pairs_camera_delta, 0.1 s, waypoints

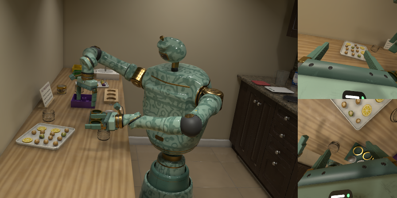R -332 9 1516, -13 95 29, -77 -29 58, 110. L -273 105 1353, -100 1 4, 4 -33 94, 110. Base. Camera 1596, 10 -94 -32

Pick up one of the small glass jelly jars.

R: position x=+59 y=+43 z=+4 rotation rx=-2.5 ry=-1.9 rz=+1.3 grip=-32 | L: position x=-2 y=+19 z=+6 rotation rx=+0.9 ry=+0.0 rz=-0.5 grip=-22 | base forward=+0 left=+0 turn_left=+0.0
